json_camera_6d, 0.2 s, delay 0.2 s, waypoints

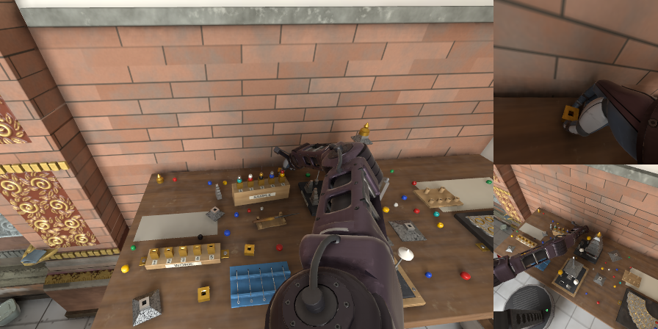R 141 22 878, -38 63 68, 42 -54 73, 14, tips 13 21 105, 13 58 105, 5 37 62, -8 33 55, -18 33 50. Base. Head -56 36. Camera 1353, 0 -80 -59
{"arm": {"position": [0.141, 0.022, 0.878], "rotation": [-0.825, -0.563, 0.057, 0.419, -0.540, 0.729], "gripper": 0.014, "thumb": [0.013, 0.021, 0.105], "index": [0.013, 0.058, 0.105], "middle": [0.005, 0.037, 0.062], "ring": [-0.008, 0.033, 0.055], "little": [-0.018, 0.033, 0.050]}, "base": [0.000, 0.000, 0.000], "head": [-0.985, 0.635]}

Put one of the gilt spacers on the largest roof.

{"arm": {"position": [0.141, 0.017, 0.874], "rotation": [-0.825, -0.562, 0.058, 0.419, -0.540, 0.729], "gripper": 0.000, "thumb": [0.014, 0.033, 0.102], "index": [0.015, 0.046, 0.102], "middle": [0.005, 0.037, 0.059], "ring": [-0.008, 0.033, 0.052], "little": [-0.017, 0.033, 0.048]}, "base": [0.000, 0.000, 0.000], "head": [-0.985, 0.635]}
